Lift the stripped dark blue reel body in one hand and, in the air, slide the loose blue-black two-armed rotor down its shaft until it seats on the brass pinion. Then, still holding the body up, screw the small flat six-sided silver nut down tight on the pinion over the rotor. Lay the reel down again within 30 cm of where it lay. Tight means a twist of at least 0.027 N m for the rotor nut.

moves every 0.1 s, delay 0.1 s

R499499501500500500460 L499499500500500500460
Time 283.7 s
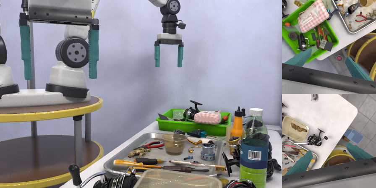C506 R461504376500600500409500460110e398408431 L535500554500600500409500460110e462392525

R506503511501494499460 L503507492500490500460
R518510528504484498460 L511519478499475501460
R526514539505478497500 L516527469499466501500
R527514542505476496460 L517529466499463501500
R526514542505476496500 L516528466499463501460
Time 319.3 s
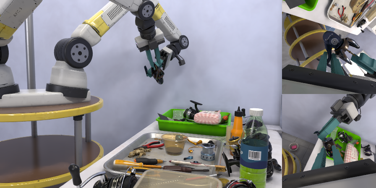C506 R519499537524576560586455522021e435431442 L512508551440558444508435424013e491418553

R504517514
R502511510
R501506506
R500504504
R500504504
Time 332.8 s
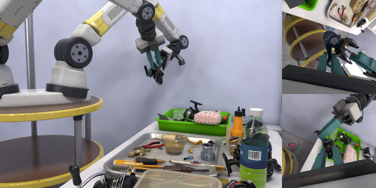C506 R520501538524576560587456521021e434429446 L512508551440558444508435424014e491418553

R503514513
R502509508
R500505505
R500504504
R500503504
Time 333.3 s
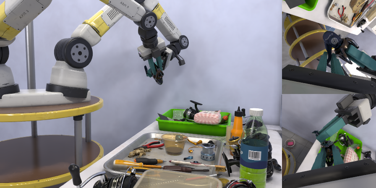C506 R521506543524576560587456522021e438431449 L512508551440558444508435424014e491417553

hold
R499500501
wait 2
R498500501500500499479
hold
R498500501500500500500
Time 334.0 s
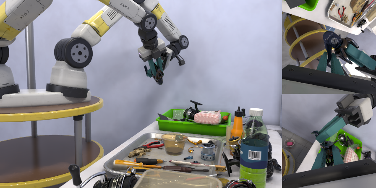C506 R521506543524576560587455522021e438431449 L512509551440558444509436424014e491417553

hold
R500499501
hold
R500499501503509507500
R500499501508526520500
R499499501511537528500
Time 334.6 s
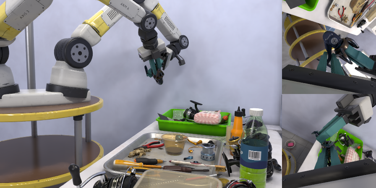C506 R521507543523576560592463511011e437430451 L512508551441558444509436424014e491417553

R499499501512540531500
R499499501513540532500
R499499501513540531500
R499499501512540531500
R499499501512540532500
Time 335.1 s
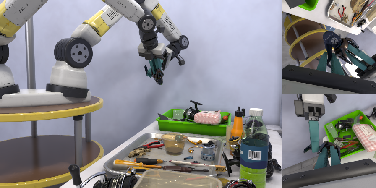C506 R521507543524576561570529435011e434423459 L512508551440557444509435424014e491418553

R499499502512540532500
R498499502513540532500
R498499502513540531500
R498499502513539531500
R499498503513539531500
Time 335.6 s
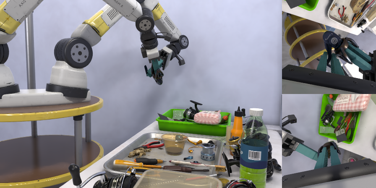C506 R521507542525576560491563423011e432417468 L512508552440558445509436424014e491417553

R499498503513540532500
R499498503512537529500
R499498503510530523500
R498498503508524518500
R498498503506519515500
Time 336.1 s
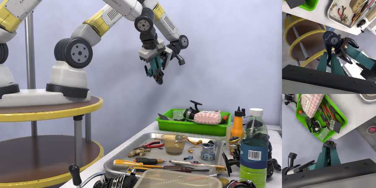C506 R521507542524576560418549471011e430415476 L512508552441558444509435424014e491417553

R499498503505515512500
R499499503505513510500
R499498503504510507500
R499498502502505503500
hold
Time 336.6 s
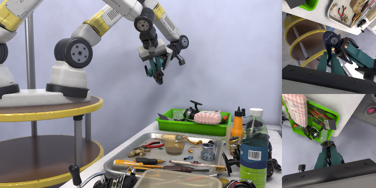C506 R521507542524576560407536492012e430414479 L512508552440558444509435424014e491418553

hold
R499499503501500500510
R499499503501500500503
R497492497
R492480487
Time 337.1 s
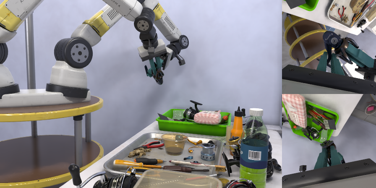C506 R521505542524576560407536492022e429414478 L512508551440558444508435424014e491417553

R490473478
R489472476
R486476472
R483482463
R480488457 L503506492505495499500
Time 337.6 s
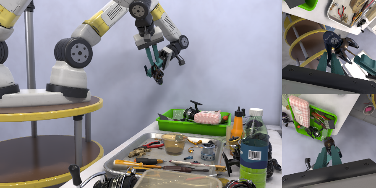C506 R516493529525576560407536492015e418405470 L512508551440557444509435424014e491418553

R478491455 L509519477514485498500
R478492454 L514528466520477498500
R478492454 L516529464521474497500
R478491454 L516529465519473496500
R478491455 L516529465517472496500
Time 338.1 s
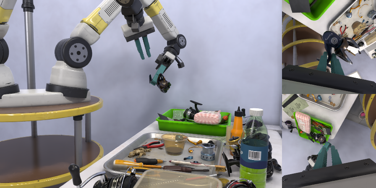C506 R504488504525576561407536492015e406400460 L519521536461575447536459416014e487409541

R483494465 L517529465516471496500
R492497484 L517529465514470495500
L516531469512469494500
L514535475510469493500
L511539482508471493500
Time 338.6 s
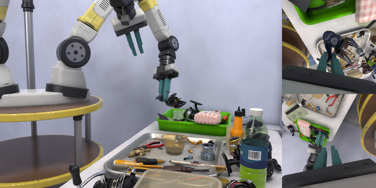C506 R499486492524576561407536492015e402399457 L528539517496590457576475440014e484404532

L508541488506475494500e515514514
L505540495503482495500e519522526
L502537502501492497500e521527531
L501531505e519528531
L501525506e514525526
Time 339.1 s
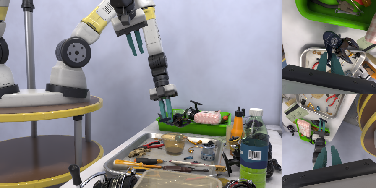C506 R499486492524576560407536492015e402399457 L531561513515593466590473465014e494416544

L501518505e509519520
L500511502e506514515
L499506501e503508509
Le503504503
hold
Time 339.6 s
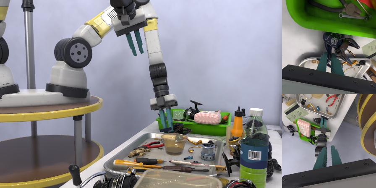C506 R499486492524576560407536492015e402399457 L532569515516593466589472464014e496422552

L499501501
hold
L499502501500499501510
L498502500500499501507
hold
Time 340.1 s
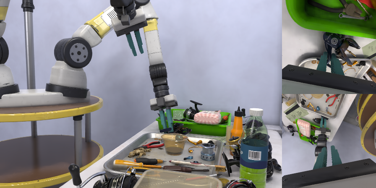C506 R499486492524576560407536492015e402399457 L532569515515593466589472465014e497422551

L498501501
hold
L499499500
L498494501
L497487504
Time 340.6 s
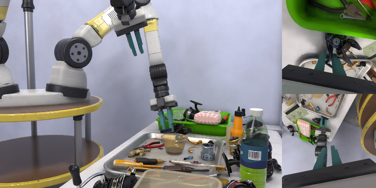C506 R499486492524576560407536492015e402399457 L532568515515593466590473465021e497421550

L495480507
L495475507
L495471507
L496467507
L496465507
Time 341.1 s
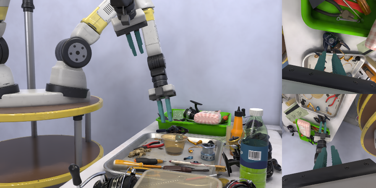C506 R499486492524576560407536492015e402399457 L530552519515593466590472465021e488409539

L496464507
L496471505
L498486503
hold
hold
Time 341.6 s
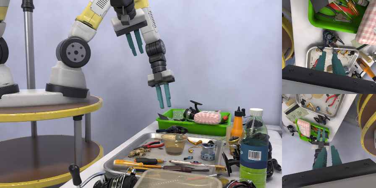C506 R499486492524576560407536492015e402399457 L529543521515593466590473465021e480402533

hold
L498499500
hold
hold
hold
hold
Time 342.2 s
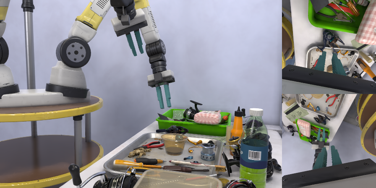C506 R499486492524576560407536492015e402399457 L529543521515593466590473465021e480402533

hold
hold
hold
hold
hold
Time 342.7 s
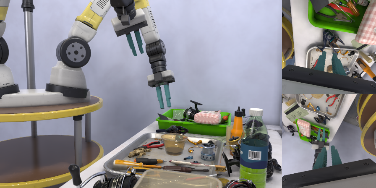C506 R499486492524576560407536492015e402399457 L529543521515593466590473465021e480402533

done
